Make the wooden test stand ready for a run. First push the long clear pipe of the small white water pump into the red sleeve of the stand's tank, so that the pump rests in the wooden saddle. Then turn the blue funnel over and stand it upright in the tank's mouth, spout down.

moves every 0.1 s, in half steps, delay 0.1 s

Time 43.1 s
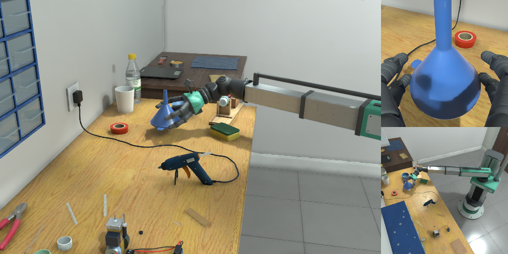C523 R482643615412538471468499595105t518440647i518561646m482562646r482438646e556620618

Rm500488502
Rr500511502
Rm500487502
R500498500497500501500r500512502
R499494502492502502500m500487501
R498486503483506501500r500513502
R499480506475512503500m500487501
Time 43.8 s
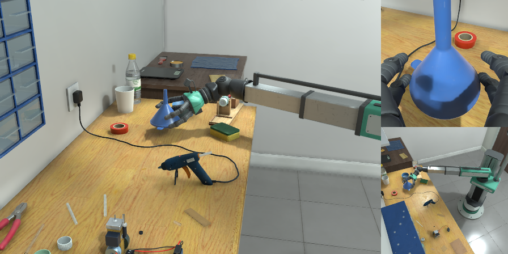C523 R482642615412536470469503595105t518440647i518561646m482561646r482438646e557620619

R500476512470514503500r500514502
R507472516467514504500
R513472522466516505500
R517472526466516505500r500515502
R521472531466516505500m500487502
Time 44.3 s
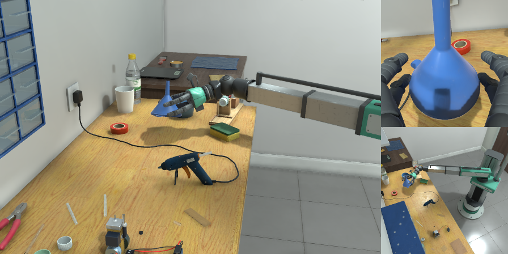C523 R483635619407524474482531593105t518440647i518561646m482561646r482438646e561620621

R526472534466516505500
R530474535465516507500r500516502
R533474538465516507500
R536474541466514505500m500486502
R539472540466514505500r500516502
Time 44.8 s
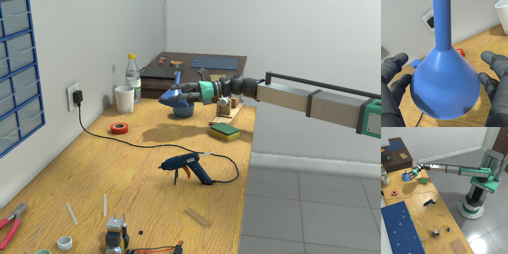C523 R491627630402511482492559580105t518440647i518561646m482561646r482439646e572620625

R542474542465514507500
R544476543465514507500m500485502
R547476542466514510500
R549476543466514510500r500516501
R549476543466512510500m500484502r500517501
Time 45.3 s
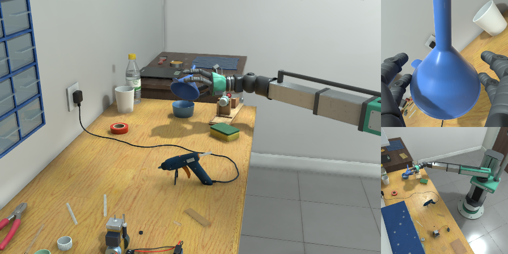C523 R504620642400500494496582557105t518440647i518561646m482561646r482439647e584620628

R549478543466512510500
R550478542465512512500
R551478540465512512500
R551478540467510513500m500483502
R548478536467510513500
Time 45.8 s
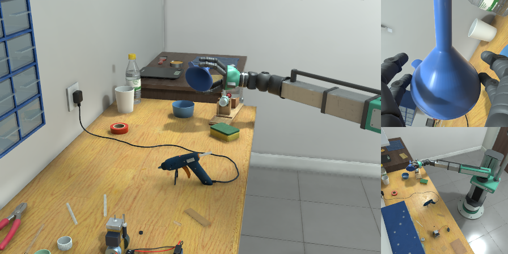C523 R518614653401490506492596528105t518440647i518561646m482562646r482439646e597620631

R548480536466508514500r500517502
R547480535466508514500
R543482533466508514500m500482502
R540482531466506514500
R536482529466504517500
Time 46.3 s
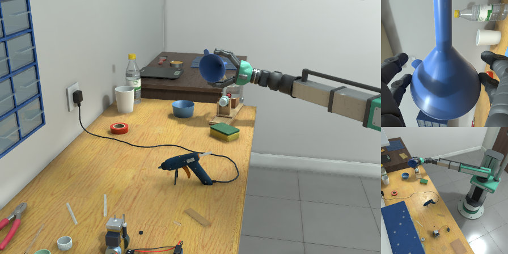C523 R531608663404481518480598497105t518440647i518561646m482561646r482439646e606620633

R533482527466504517500
R529484525466504517500
R524486522466502517500m500481502
R519486519466500517500
R513486517468500518500
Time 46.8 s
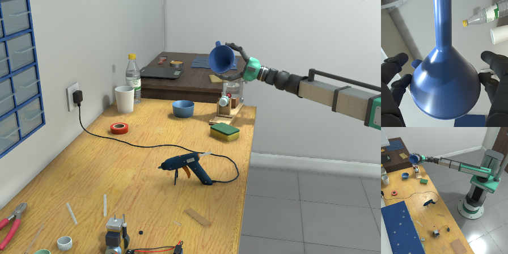C523 R539604670408473528465587467105t518440647i518561646m482561646r482439646e611620633

R510488518468500518500m500481502
R509488517468498518500r500518502
R510488515467498520500m500481502
R510490515467498520500
R510492515468496518500
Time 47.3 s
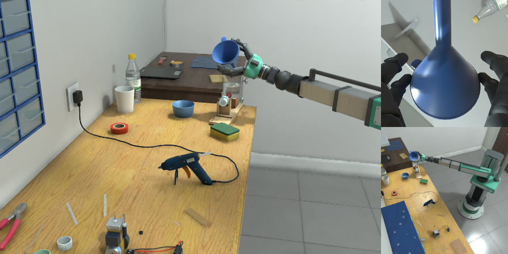C523 R542600675413468536452565442105t518440647i518561646m482561646r482439646e611620633

R511492516468496518500m500481502
R511492516467496520500r500519502
R510492515469496521500
R510494515469496521500m500480502
R511496516469496521500
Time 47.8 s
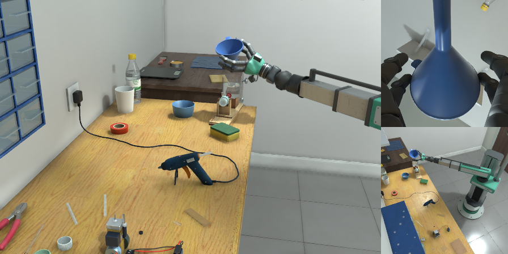C523 R545598680417464543445535424105t518440647i518561646m482561647r482439646e611620633

R511496516470496519500
R510496515473496518500
R507498511476496516500r500520502
R507498509483498513500
R504500505490500508500
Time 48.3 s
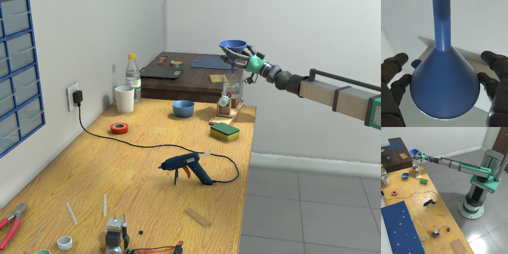C523 R548597684422463550445504417105t518440647i518561646m482560647r482439646e611620633

R502500501496500502500
R500500500
Rr500521502
hold
R500504500
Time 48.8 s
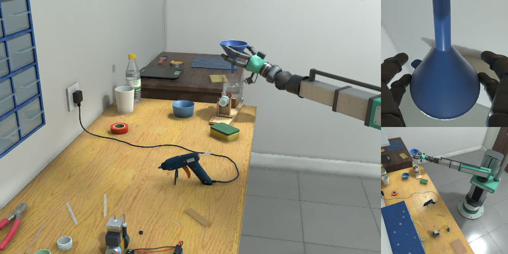C523 R548597684423462551445500417105t518440647i518561646m482560647r482439646e611620633

R500516500e500516500
R500530500e500532500
R500544500e500540500
R500556500r500522502e503544499
R500556500e503544499
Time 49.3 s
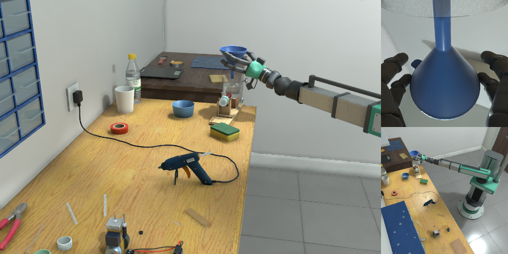C523 R548606684422464551445500417105t518440647i518561646m482560647r482439646e611628633

R500550500e500544500
R500548500e500544500
R500548500e500544500
R500546500e500544500
R500538500e497544501
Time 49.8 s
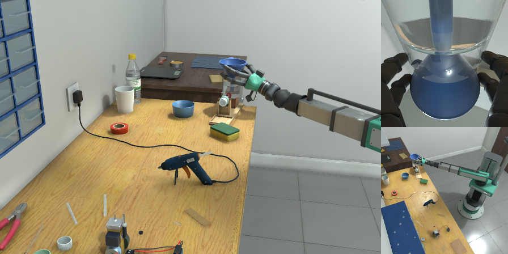C523 R548618684422464551445500417105t518440647i518561646m482560647r482439647e611641633

R498522499e497528501
hold
hold
Rr500522501
Rm500480501
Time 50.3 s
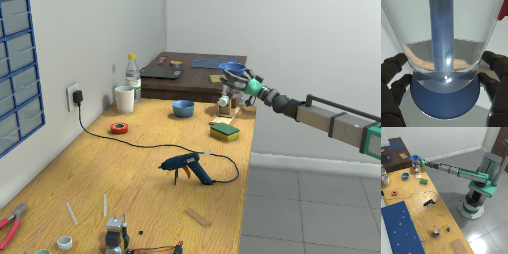C523 R548621684423462551445501417105t518440647i518561646m482560647r482439647e611644633

Rm500499500r500501500
Rt500497500i500503500m500503500r500497500
Rt500485496i500514497m500514497r500486497
Rt500470489i500529490m500528490r500472490
Rt500466483i500535484m500535484r500465484
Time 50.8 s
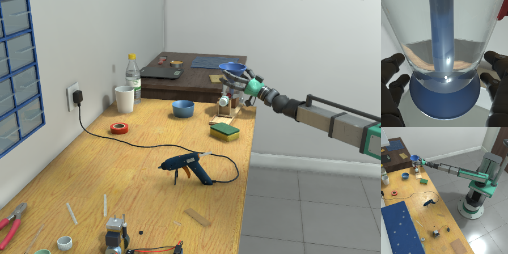C523 R548621684423462551445501417126t518424643i518575644m482575644r482425644e611644633

Rt500476486i500528485m500528485r500472485
Rt500488490m500515490r500485490
hold
hold
hold
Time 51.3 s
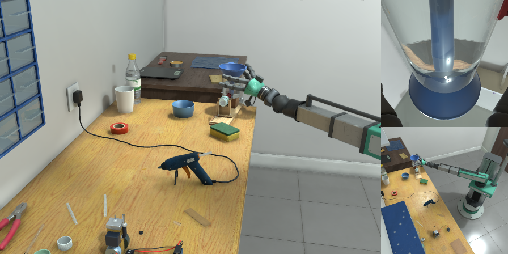C523 R548621684423462551445500417126t518399627i518602629m482602629r482398629e611644633

R503500499
R514500492
R527498482
R546492470502500504500
R563488461504500505500
